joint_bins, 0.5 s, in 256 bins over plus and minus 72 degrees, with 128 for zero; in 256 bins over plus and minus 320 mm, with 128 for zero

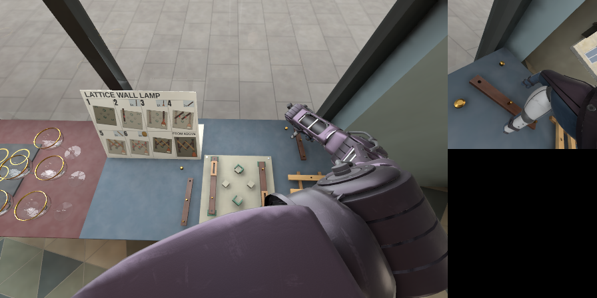R joints 16 49 -33 63 22 -81 120, 358 -512 54, 0 0 -100, -36 -93 0, 81, tips 13 -8 104, 20 86 105, 5 88 105, -8 34 58, -18 33 52. Torso joints 848. Base. Head -22 63. Camera 109 -28 749, 42 -17 -89, -38 -92 0

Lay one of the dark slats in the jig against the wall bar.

130 123 127 117 125 135 127 124 128 134 128 128 120 128 128 120 128 128 128 128 128 128 128 128 128 128 128 128 128
